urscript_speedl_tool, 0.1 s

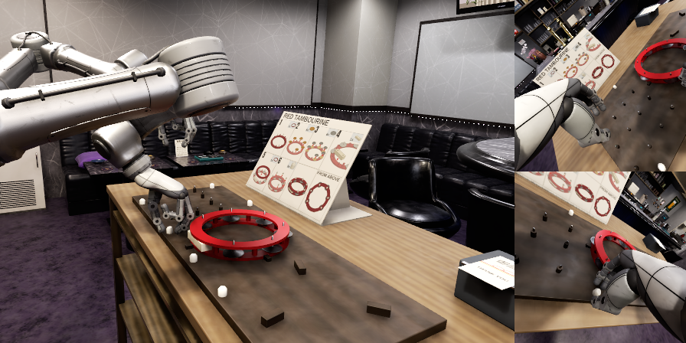R -193 342 835, 0 100 0, 99 0 11, 21, tips 16 32 134, 26 70 135, 6 69 135, -11 44 71. L -230 183 1081, 0 100 0, -99 0 -11, 36, tips 14 -25 134, 26 -77 136, 7 -76 135, -11 -43 71. Camera 376, 1 24 97, 100 -3 0

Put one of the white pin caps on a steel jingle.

speedl(in_tool([0.000, 0.000, 0.000, 0.00, 0.00, 0.00]), a=5) # right
rq_move(220) # right
set_thumb([0.004, 0.014, 0.000]) # right
set_index([0.001, -0.018, 0.000]) # right
set_middle([0.000, -0.025, 0.001]) # right
set_ring([0.000, 0.000, 0.000]) # right
speedl(in_tool([0.000, 0.000, 0.000, 0.00, 0.00, 0.00]), a=5) # left
rq_move(166) # left
set_thumb([0.000, 0.000, 0.000]) # left
set_index([0.000, 0.000, 0.000]) # left
set_middle([0.000, 0.000, 0.000]) # left
set_ring([0.000, 0.000, 0.000]) # left
